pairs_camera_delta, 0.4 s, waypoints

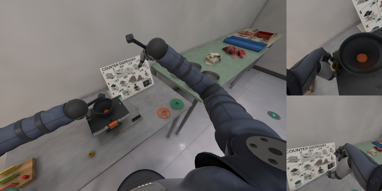R -12 -196 569, -36 34 87, 22 -88 43, 43, tips 15 7 124, 15 87 125, 6 44 74, -10 40 66, -22 39 59. L -302 123 553, -1 69 72, 72 50 -48, 14, tips 17 -27 124, 15 -66 126, 7 -45 70, -10 -42 62, -22 -40 56. Base. Head -21 47. Camera 661, 0 -68 -73

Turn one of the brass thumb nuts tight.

R: position x=+0 y=+0 z=+0 grip=-1 thumb thumb_x=-1 thumb_y=+0 thumb_z=+0 index index_x=+0 index_y=+0 index_z=+0 middle middle_x=+0 middle_y=+0 middle_z=-1 ring ring_x=+0 ring_y=+0 ring_z=+0 little little_x=+0 little_y=+0 little_z=+0 | L: position x=+0 y=+0 z=+0 grip=-14 thumb thumb_x=-3 thumb_y=-17 thumb_z=-4 index index_x=+3 index_y=+19 index_z=-5 middle middle_x=+0 middle_y=+0 middle_z=+0 ring ring_x=+0 ring_y=+0 ring_z=+0 little little_x=+0 little_y=+0 little_z=+0 | base forward=+0 left=+0 turn_left=+0.0
